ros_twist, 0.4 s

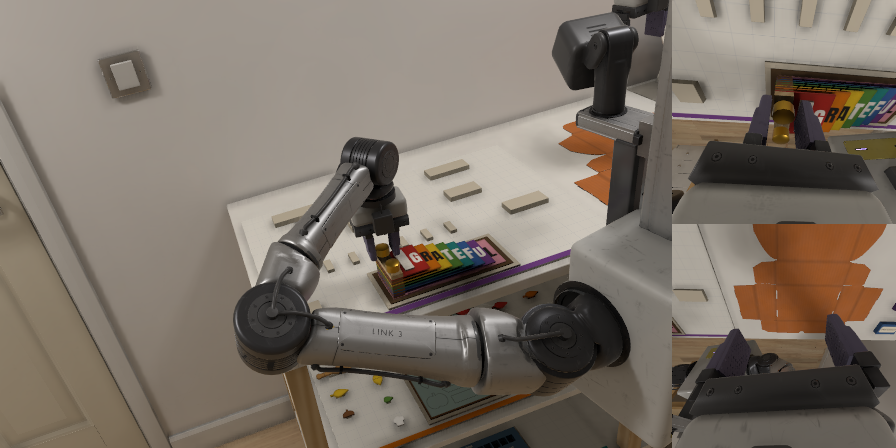R 402 -372 273, 0 0 -100, 0 -100 0, 94. L 378 282 81, 0 0 -100, -30 -95 0, 31. Base. Camera -381 684 684, 78 -33 -53, -48 -86 -16

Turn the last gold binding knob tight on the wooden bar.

right_twist: {linear: {x: 0.000, y: 0.000, z: 0.000}, angular: {x: 0.00, y: 0.00, z: 0.00}}
right_gripper: {position: 0.094}
left_twist: {linear: {x: 0.001, y: -0.002, z: 0.001}, angular: {x: 0.00, y: 0.00, z: 2.04}}
left_gripper: {position: 0.031}
cmd_vel: {linear: {x: 0.000, y: 0.000}, angular: {z: 0.000}}
